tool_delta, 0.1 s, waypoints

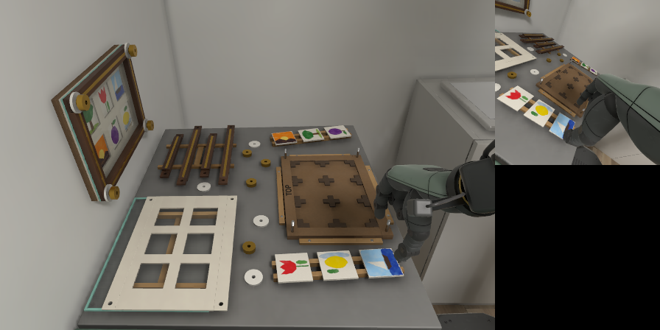R 217 425 400, -11 99 7, -8 -8 99, 44, tips 20 13 149, 20 99 150, 8 52 90, -13 48 80. Base. Camera 1306, -2 58 81, 100 4 0

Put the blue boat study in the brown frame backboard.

R494499548505496504499t500501500i500501500m500500499r500500500 B500500500
